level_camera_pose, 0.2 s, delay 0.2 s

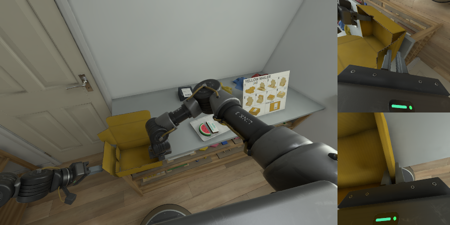R -50 665 300, -6 98 20, 96 0 28, 9. L -315 583 198, 52 71 47, -71 67 -22, 14. Base. Head -11 46. Camera 1514, 0 72 69, 100 0 0
R488666325494598520596500528009 L421646299552571547429567478014 B500500500 E500500

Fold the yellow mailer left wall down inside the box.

R488667325494598520596500530004 L427647304554571545430567477042
